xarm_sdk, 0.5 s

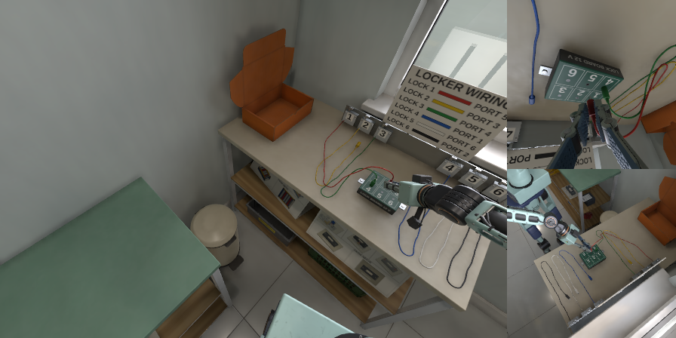R 605 -28 880, 63 28 -73, -42 91 -1, 13. Base. Camera -13 170 1539, 55 29 -78, 47 -88 0
arm.set_servo_cartesian([605.4, -28.1, 880.4, -178.9, 43.4, -154.5])
arm.set_gripper_position(78)
base.move(0.0, 0.0, 0.0)

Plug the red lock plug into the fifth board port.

arm.set_servo_cartesian([603.6, -28.8, 863.5, -180.3, 43.8, -156.2])
arm.set_gripper_position(2)
base.move(-0.1, -0.1, 0.0)
